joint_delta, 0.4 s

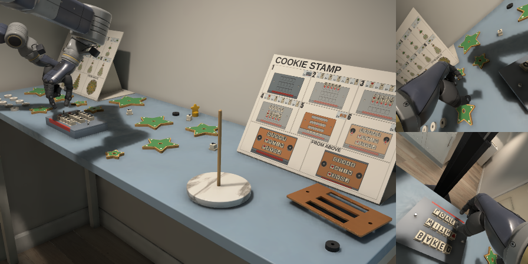R joints -21 67 -83 39 102 -97 -123, 355 119 87, -2 1 -100, -100 -4 2, 13, tips 15 27 124, 15 67 125, 6 43 72, -10 40 65, -22 39 60. L joints 89 59 -115 110 25 -51 46, 435 298 87, 2 1 -100, -100 -5 -2, 32, tips 14 -15 125, 15 -80 125, 6 -44 74, -10 -40 66, -22 -39 60. Torso joints 698. Base. Camera -246 -1144 473, 65 67 -34, 72 -70 0

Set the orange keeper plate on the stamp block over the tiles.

R509499499521498503512501t500500500i499499500m500500501r500500500l500500500 L507499496512492495504501t500500500i500501501m500500500r500500500l500500500 B458482500
